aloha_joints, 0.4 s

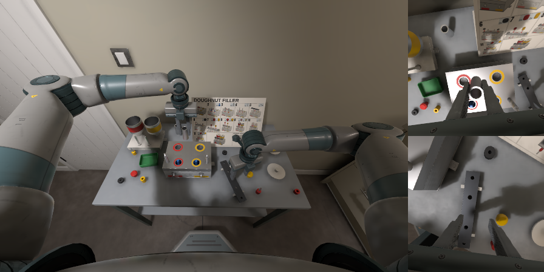R joints 71 43 -98 129 -114 83 -109, 430 -173 69, 0 0 -100, 32 -95 0, 62. L joints 89 27 -93 102 -92 87 -106, 591 93 204, 0 0 -100, -1 -100 0, 29. Torso joints 778. Base. Head 0 49. Camera 135 -1 700, 66 0 -75, 0 -100 0
[1.553, 0.480, -1.622, 1.783, -1.607, 1.517, -1.849, 0.23, 1.245, 0.743, -1.703, 2.256, -1.990, 1.456, -1.911, 0.49, 0.778, 0.000, 0.000, 0.000, -0.001, 0.850]

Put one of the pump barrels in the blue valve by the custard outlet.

[1.528, 0.416, -1.631, 2.024, -1.640, 1.520, -1.543, 0.00, 1.245, 0.742, -1.703, 2.256, -1.990, 1.456, -1.911, 0.49, 0.778, 0.000, 0.000, 0.000, -0.003, 0.849]
